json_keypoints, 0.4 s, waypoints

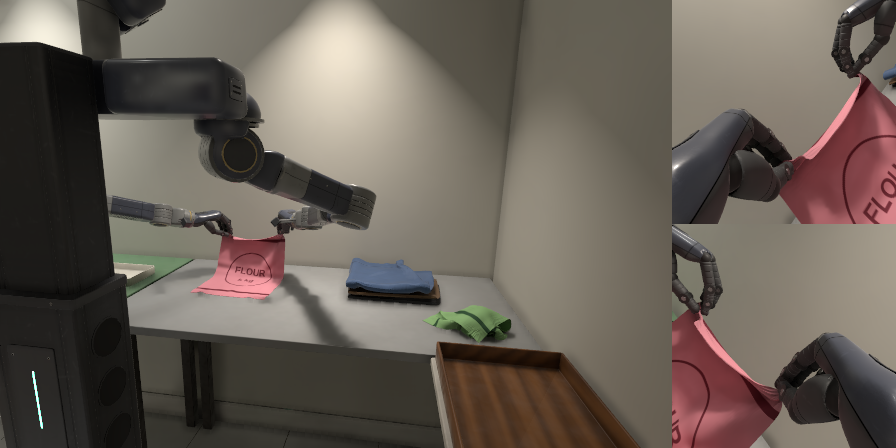R 657 -133 947, 48 38 -79, 62 49 61, 0, tips 15 54 118, 18 59 125, 4 57 124, -13 53 121, -28 55 109. L 658 73 931, 46 -40 -79, -60 52 -61, 0, tips 15 -48 121, 16 -61 126, 4 -57 125, -12 -52 122, -28 -54 109. Base. Camera -603 -515 1259, 97 14 -21, 15 -99 2
{"right": {"points": [599.4, -179.5, 1041.6, 650.5, -138.2, 940.6, 662.9, -128.5, 952.9], "thumb": [15.0, 53.7, 117.8], "index": [17.7, 58.6, 125.2], "middle": [3.8, 56.7, 124.1], "ring": [-12.7, 53.0, 121.5], "little": [-27.7, 55.2, 109.2]}, "left": {"points": [601.9, 121.5, 1026.0, 651.6, 78.4, 925.1, 663.6, 68.1, 937.4], "thumb": [15.1, -47.8, 120.8], "index": [16.1, -61.2, 125.9], "middle": [3.6, -56.8, 124.8], "ring": [-12.1, -52.3, 121.9], "little": [-27.7, -53.6, 109.4]}, "base": [0.0, 0.0, 0.000]}

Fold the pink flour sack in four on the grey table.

{"right": {"points": [564.7, -179.4, 1027.4, 615.7, -138.2, 926.4, 628.2, -128.4, 938.7], "thumb": [19.6, 71.0, 107.2], "index": [19.5, 38.4, 116.7], "middle": [4.6, 49.1, 120.4], "little": [-27.6, 55.2, 109.2]}, "left": {"points": [573.9, 121.8, 1012.2, 623.5, 78.8, 911.2, 635.3, 68.3, 923.4], "thumb": [19.8, -72.9, 106.2], "index": [19.5, -37.6, 116.1], "middle": [4.5, -46.9, 120.0], "ring": [-12.0, -52.2, 121.9], "little": [-27.6, -54.1, 109.4]}}
